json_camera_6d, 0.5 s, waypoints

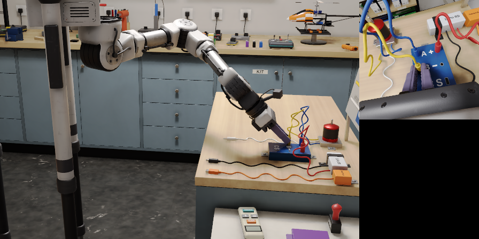R 336 60 1506, 70 70 13, -14 31 -94, 10. Camera 582, 1 -95 -32
{"arm": {"position": [0.336, 0.060, 1.506], "rotation": [0.702, -0.638, -0.317, -0.141, 0.311, -0.940], "gripper": 0.010}}

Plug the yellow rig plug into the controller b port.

{"arm": {"position": [0.337, 0.060, 1.507], "rotation": [0.704, -0.637, -0.315, -0.139, 0.312, -0.940], "gripper": 0.023}}
